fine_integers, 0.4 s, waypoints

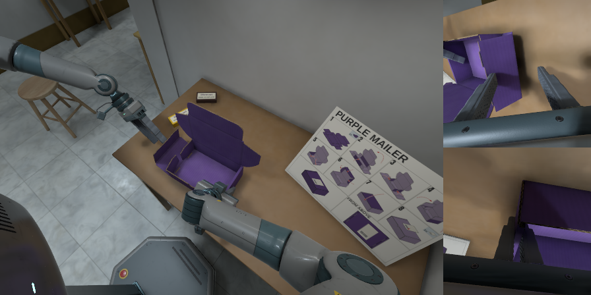R 498 -16 834, 58 12 -81, -23 97 -2, 9. L 429 312 886, 14 -62 -77, -18 75 -64, 75. Base. Camera 293 -213 1568, 35 40 -84, 72 -69 -3
49814,-1589,83439,-2986,24915,754,919,42860,31155,88572,-3335,28734,-10342,7510,0,0,0

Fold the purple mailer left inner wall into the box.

49904,-1700,82968,-2991,24956,595,721,44518,24889,88765,-3223,27310,-13118,7524,-1,-3,-1
